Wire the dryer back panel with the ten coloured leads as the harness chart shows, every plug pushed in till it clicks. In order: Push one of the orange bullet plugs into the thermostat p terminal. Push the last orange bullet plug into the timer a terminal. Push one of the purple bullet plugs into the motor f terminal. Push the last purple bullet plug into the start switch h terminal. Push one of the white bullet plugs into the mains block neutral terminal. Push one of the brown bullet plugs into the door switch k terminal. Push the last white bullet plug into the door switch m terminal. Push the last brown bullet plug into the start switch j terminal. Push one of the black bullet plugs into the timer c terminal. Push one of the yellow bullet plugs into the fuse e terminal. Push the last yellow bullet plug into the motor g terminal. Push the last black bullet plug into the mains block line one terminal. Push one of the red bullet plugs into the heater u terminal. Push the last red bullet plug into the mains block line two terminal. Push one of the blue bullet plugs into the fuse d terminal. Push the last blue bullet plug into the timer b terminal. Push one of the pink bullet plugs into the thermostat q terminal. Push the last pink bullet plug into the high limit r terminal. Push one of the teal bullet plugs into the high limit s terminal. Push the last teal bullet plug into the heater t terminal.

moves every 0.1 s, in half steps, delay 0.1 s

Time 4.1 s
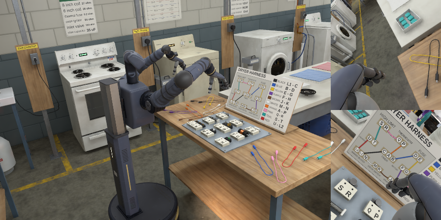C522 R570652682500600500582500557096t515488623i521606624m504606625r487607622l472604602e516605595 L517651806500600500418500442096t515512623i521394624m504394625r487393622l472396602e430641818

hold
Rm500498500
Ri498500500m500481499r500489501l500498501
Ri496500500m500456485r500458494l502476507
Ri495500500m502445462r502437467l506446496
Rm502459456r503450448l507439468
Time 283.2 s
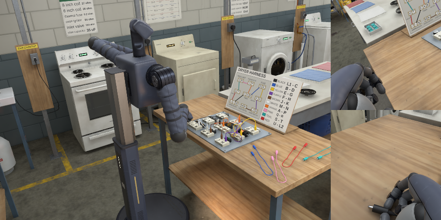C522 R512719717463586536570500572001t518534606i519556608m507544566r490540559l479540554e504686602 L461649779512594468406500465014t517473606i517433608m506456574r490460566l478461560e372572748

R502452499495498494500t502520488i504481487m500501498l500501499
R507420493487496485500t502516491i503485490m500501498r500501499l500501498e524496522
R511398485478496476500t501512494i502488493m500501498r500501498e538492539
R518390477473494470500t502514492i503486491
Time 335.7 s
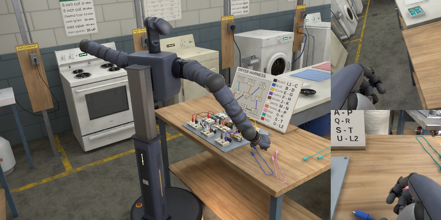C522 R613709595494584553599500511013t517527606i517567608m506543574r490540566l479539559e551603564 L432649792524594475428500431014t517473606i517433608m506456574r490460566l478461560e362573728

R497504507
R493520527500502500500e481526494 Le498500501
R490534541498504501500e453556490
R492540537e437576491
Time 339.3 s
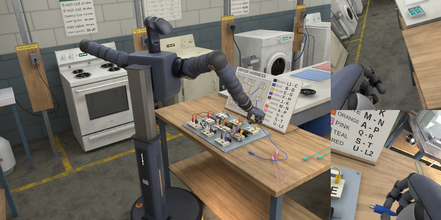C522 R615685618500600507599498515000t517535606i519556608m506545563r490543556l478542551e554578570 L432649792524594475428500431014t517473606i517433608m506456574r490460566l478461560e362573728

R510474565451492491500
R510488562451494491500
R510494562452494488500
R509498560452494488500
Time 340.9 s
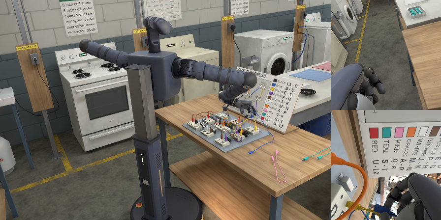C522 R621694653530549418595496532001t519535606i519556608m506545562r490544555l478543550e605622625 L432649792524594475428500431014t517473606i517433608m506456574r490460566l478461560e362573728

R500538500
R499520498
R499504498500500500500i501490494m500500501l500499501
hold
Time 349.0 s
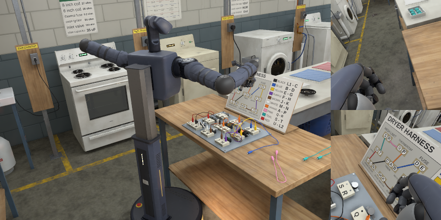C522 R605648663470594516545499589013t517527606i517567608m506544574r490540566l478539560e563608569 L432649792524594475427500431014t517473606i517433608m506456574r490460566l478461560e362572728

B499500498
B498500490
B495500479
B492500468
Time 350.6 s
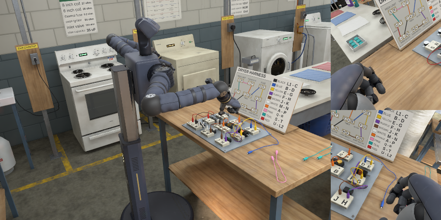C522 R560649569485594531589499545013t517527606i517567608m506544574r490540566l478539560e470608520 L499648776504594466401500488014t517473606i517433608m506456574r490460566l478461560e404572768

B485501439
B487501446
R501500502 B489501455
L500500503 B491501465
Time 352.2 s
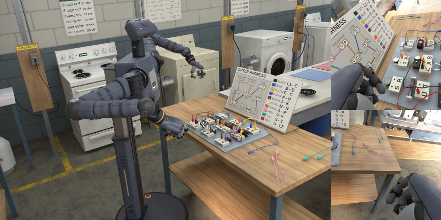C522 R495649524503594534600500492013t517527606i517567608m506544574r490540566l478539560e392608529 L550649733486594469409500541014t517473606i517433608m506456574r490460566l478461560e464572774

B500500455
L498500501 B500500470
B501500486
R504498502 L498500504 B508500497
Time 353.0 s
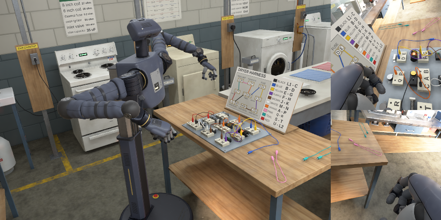C522 R495648516507594533598499482013t517527606i517567608m506544574r490540566l478539560e394608529 L569648718483594470413501550014t517473606i517433608m506456574r490460566l478461560e489572767

B535500497
B520500498
hold
hold
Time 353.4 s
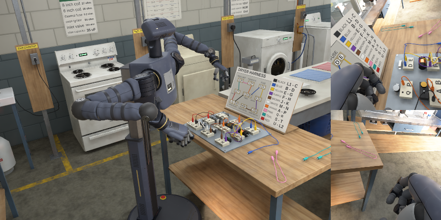C522 R505649511506594533598500481013t517527606i517567608m506544574r490540566l478539560e403608526 L581649713482594471414499551014t517473606i517433608m506456574r490460566l478461560e500572763

hold
hold
hold
L506502498
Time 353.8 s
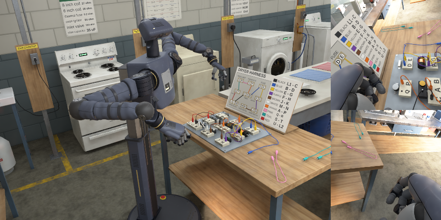C522 R504649511507594533598500481013t517527606i517567608m506544574r490540566l478539560e402608526 L580649713483594470414500550014t517473606i517433608m506456574r490460566l478461560e499572763

hold
hold
hold
L504502495
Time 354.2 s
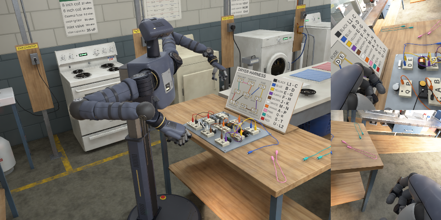C522 R504648512507594533598499482013t517527606i517567608m506544574r490540566l478539560e403608526 L579648714483594470414500550014t517473606i517433608m506456574r490460566l478461560e499572764

L511508475498502501500
L515516449498506501500
L523526422498510501500
L531534399497512502500
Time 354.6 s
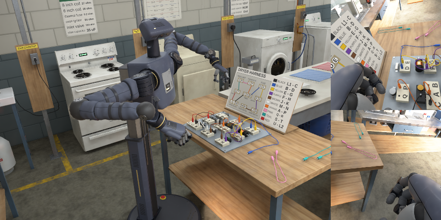C522 R504648512507594533598499482013t517527606i517567608m506544574r490540566l478539560e403608526 L583652703481593470416500554014t517473606i517433608m506456574r490460566l478461560e508574764

L535538388495512504500
L535536388495512504500
L530532397496510501500
L525530408496510501500
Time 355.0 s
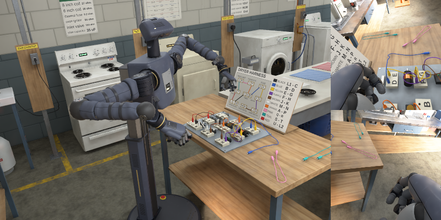C522 R504649512507594533598500482013t517527606i517567608m506544574r490540566l478539560e403608526 L590660679475592469421499562014t517473606i517433608m506456574r490460566l478461560e531589764

L526528412496508501500
L528528413496508501500
L532530408497508502500
L532534398497510502500
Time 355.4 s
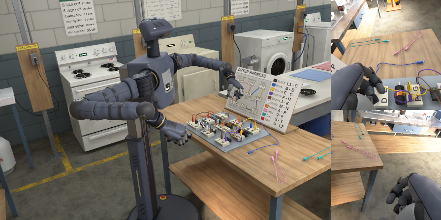C522 R504648512507594533598499482013t517527606i517567608m506544574r490540566l478539560e403608526 L596666660471590468426500567014t517473606i517433608m506456574r490460566l478461560e543627755

L533536388497512502500
L533536385498512501500
L531536386497512502500e560558395
L533536388497512502500
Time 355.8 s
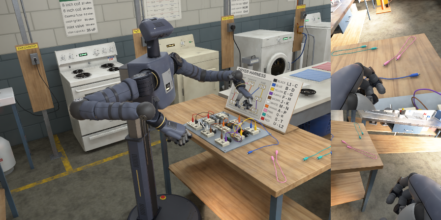C522 R504649512507594533598500482013t517527606i517567608m506544574r490540566l478539560e403608526 L603674635466589469432499574014t517473606i517433608m506456574r490460566l478461560e558646733

L533536388497512502500
L533538388497512502500
L532542391497512502500
L526558402496510501500
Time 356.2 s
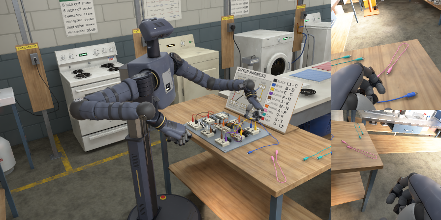C522 R504648512507594533598500482013t517527606i517567608m506544574r490540566l478539560e403608526 L610682611460587471440499580014t517473606i517433608m506456574r490460566l478461560e567652707

L518576418496510501500
L504592448497506502500
L495594476498504501500
L491584494
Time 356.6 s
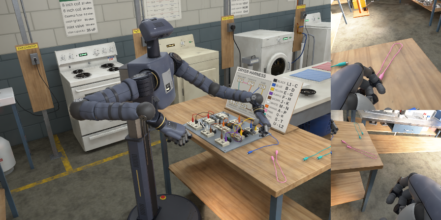C522 R504649511507594533598500482013t517527606i517567608m506544574r490540566l478539560e403608526 L611701598456586473445499584014t517473606i517433608m506456574r490460566l478461560e567657690

L492562499499500498500
L496532501
hold
hold
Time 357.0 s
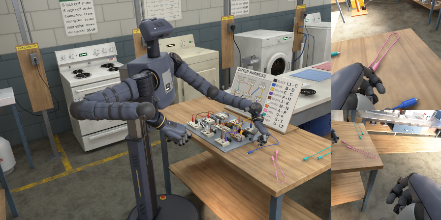C522 R504648512507594533598500482013t517527606i517567608m506544574r490540566l478539560e403608526 L610709597457586472445500584014t517473606i517433608m506456574r490460566l478461560e564659688

L481518487
L461536476
L460548475
L470548482
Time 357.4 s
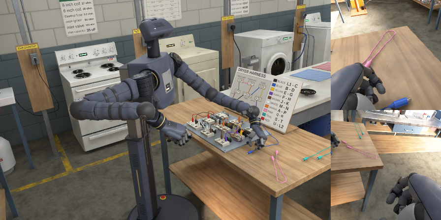C522 R504648512507594533598500482013t517527606i517567608m506544574r490540566l478539560e403608526 L604716594457586472445500584014t517473606i517433608m506456574r490460566l478461560e561663686

L483532490
hold
hold
Lt500496500i500504500
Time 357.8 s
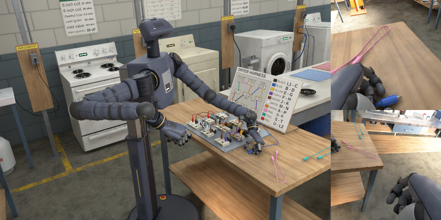C522 R504648512507594533598499482013t517527606i517567608m506544574r490540566l478539560e403608526 L602719592457586472445500584014t517473606i517433608m506456574r490460566l478461560e560664685

L501504502500500500500t500495500i500505500
hold
Li501505500
Li501505500
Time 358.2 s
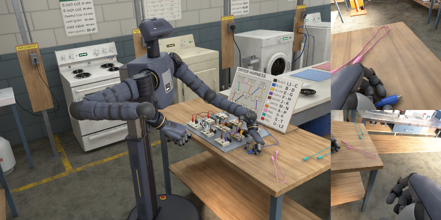C522 R504648512507594533598500482013t517527606i517567608m506544574r490540566l478539560e403608526 L602719592457586472445500584007t518469606i518437608m506456574r490460566l478461560e560664685

Lt500499500
Lt499498500i500505500
Lt499497500i500505500
Li499500500
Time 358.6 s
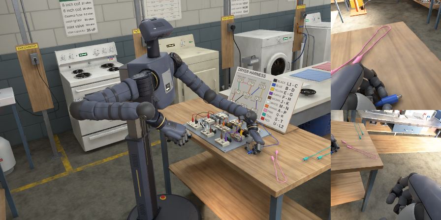C522 R504648512507594533598499482013t517527606i517567608m506544574r490540566l478539560e403608526 L602719592457586472445500584003t518467606i519443608m506456574r490460566l478461560e560664685

Lt500498499i500502499m500500499
Lt501495497i501505497m500500497r500500498l501500497
Lt501493497i502508496r500500497
Lm500500497
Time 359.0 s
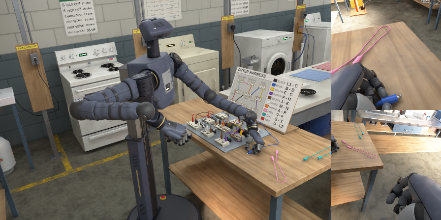C522 R504648512507594533598500482013t517527606i517567608m506544574r490540566l478539560e403608526 L602719592457586472445500584001t518466605i519444607m506456572r490460564l479461557e560664685

Lt500492497i501508496m500500497r500500497l501499498
Lm500500497r500500497l501499498
Lm500500497l500500498
Lm500500497r500500497l500500498
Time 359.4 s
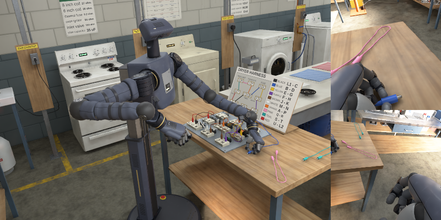C522 R504648512507594533598499482013t517527606i517567608m506544574r490540566l478539560e403608526 L602719592457586472445500584000t518465606i519444607m507456568r491460561l479460555e560664685

L501498502t501490495i502510495m500500497l500500498
L500478503502500496500t502483491i504516490m500500497r499499498
L499452506504498492500t502481489i504518488l500499498e515486534
L493428525512494482500t502484491i503515490m500499498r500499498e516478563
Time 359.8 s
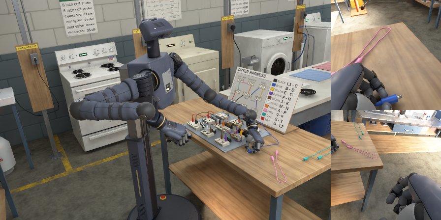C522 R504649511507594533598500482013t517527606i517567608m506544574r490540566l478539560e403608526 L602714593460588473445500583000t518465606i519444608m507456565r490460558l479460553e561663689

L484416546519490472500t502481488i504518487e511478581
L478416562523488466500t503479486i505520485r500499499l500499499
L475424572526488464500i504520485m500500499
L475428575530488463500t503479487r499498499
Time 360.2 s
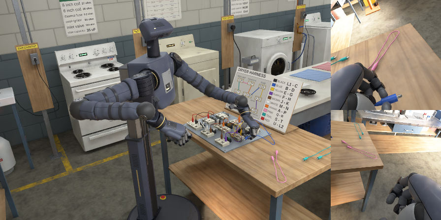C522 R504648512507594533598500482013t517527606i517567608m506544574r490540566l478539560e403608526 L599697606485598486438502578000t518465606i519444608m507455563r490459557l478458551e562658706

L477432574530486463500
L477438574531486465500
L477448574534486465500
L477462574536486464500
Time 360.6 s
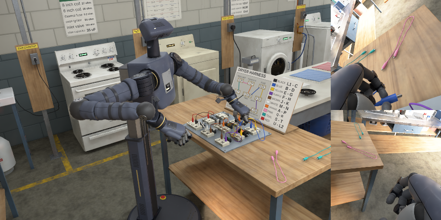C522 R504648512507594533598500482013t517527606i517567608m506544574r490540566l478539560e403608526 L595684623513599509430503572000t518464606i519444608m507455563r490457556l478458551e563653715

L479476574537486466500
L479486574538486468500
L479494574538484468500
L479504574539484469500
